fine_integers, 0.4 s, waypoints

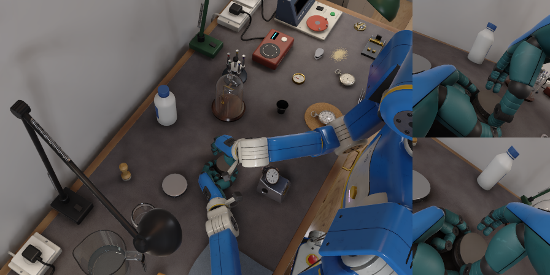R 471 -91 36, 0 0 -100, 78 -63 0, 66, tips 15 8 125, 24 89 126, 7 89 125. L 473 -83 12, -18 -92 -35, -98 20 -1, 36, tips 15 -10 124, 14 -76 125, 6 -45 62. Camera 270 595 1309, 19 -50 -85, -94 -34 -1
47120,-9111,3565,28309,13543,44,6625,1526,779,12471,2381,8882,12562,670,8925,12528,47259,-8314,1195,12876,-15825,9017,3563,1463,-979,12421,1419,-7604,12521,617,-4480,6248

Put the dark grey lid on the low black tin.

46864,-8971,4165,21483,22881,-9,7552,1484,1,12445,2377,8859,12563,667,8931,12531,47304,-8388,1176,12980,-15804,8960,2082,1861,-4195,11822,1824,-4636,11731,617,-4459,6268
